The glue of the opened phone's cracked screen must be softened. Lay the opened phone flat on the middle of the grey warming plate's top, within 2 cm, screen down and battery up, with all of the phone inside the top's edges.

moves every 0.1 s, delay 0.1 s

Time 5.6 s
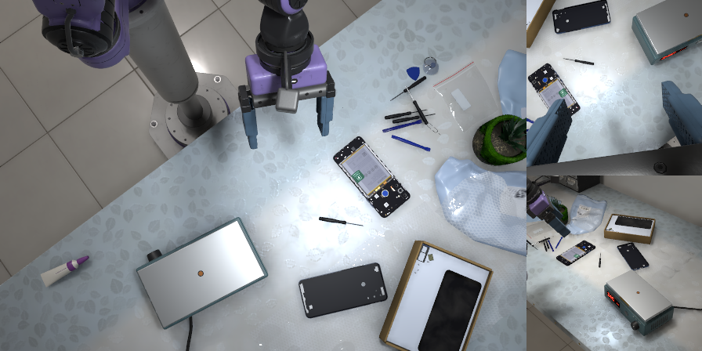C583 R511660284506584446402495482094e464561317

hold
R503502500499499500500
R509506499499497500500
R519513498498495499500
R528521497496492498500
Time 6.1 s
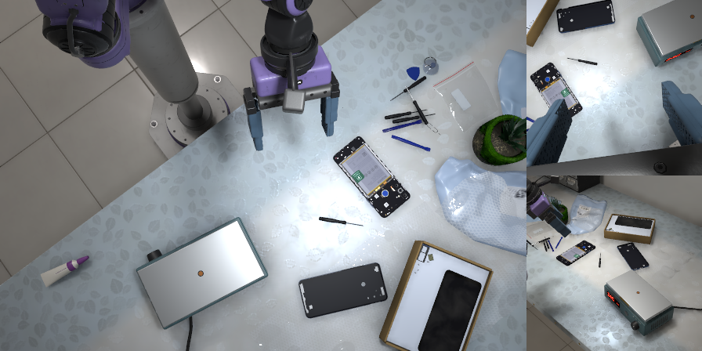C583 R515663284509583445403495477094e469562317

R535528496495489498500
R539532496495488497500
R540535497496488497500
R538536498497487497500
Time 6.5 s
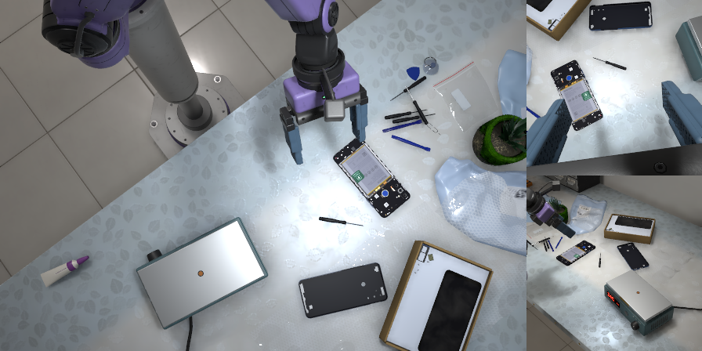C583 R531677282521578441408496461094e488573316

R537538498497487496500
R535539498497487496500
R532538499498487496500
R527534499499489497500
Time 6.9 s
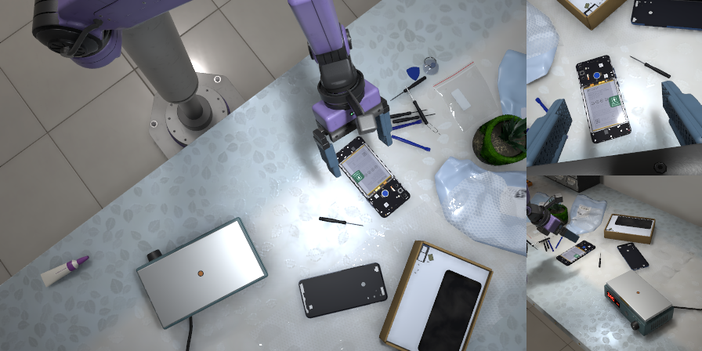C583 R547695281536574444417498444094e501590314

R520526499499492497500
R512517499499494498500
R506509500
hold
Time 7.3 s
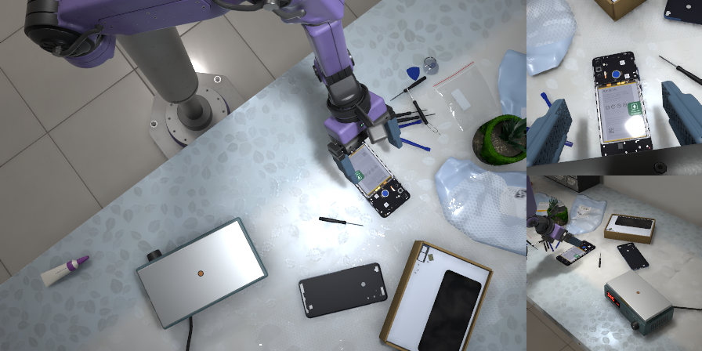C583 R553703281543573446422500437094e505599313

hold
R500501499
R502507497
R504515494e502516495
